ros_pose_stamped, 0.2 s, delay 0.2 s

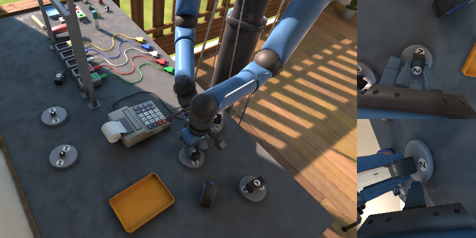R 485 50 896, 53 62 -58, -36 -45 -82, 0. L 531 24 920, 1 0 -100, 86 -52 1, 28. Base. Camera 1015 114 1678, -60 -19 -78, -41 91 9
right_pose: {position: {x: 0.4845, y: 0.0497, z: 0.8962}, orientation: {x: -0.834, y: 0.302, z: -0.164, w: 0.431}}
right_gripper: {position: 0.0000}
left_pose: {position: {x: 0.5312, y: 0.0243, z: 0.9195}, orientation: {x: 0.871, y: 0.492, z: 0.002, w: 0.003}}
left_gripper: {position: 0.0280}
base: {forward: 0.0000, left: 0.0000, turn_left: 0.000}

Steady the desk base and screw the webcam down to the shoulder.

right_pose: {position: {x: 0.4844, y: 0.0510, z: 0.8852}, orientation: {x: -0.839, y: 0.304, z: -0.155, w: 0.423}}
left_pose: {position: {x: 0.5297, y: 0.0269, z: 0.9190}, orientation: {x: 0.999, y: 0.034, z: 0.001, w: 0.001}}
left_gripper: {position: 0.0000}
base: {forward: 0.0001, left: 0.0001, turn_left: 0.000}
